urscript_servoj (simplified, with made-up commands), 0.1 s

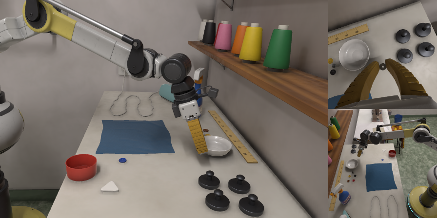R joints 69 68 110 7 69 -18, 373 -795 63, 23 -29 -93, -79 -62 0, 18. Torso joints 105. Camera -278 -1161 437, 74 59 -33, 64 -76 6
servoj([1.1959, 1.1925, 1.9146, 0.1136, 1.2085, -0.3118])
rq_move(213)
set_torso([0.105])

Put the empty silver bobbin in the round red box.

servoj([1.2165, 1.0706, 2.0109, 0.0964, 1.2262, -0.2576])
rq_move(225)
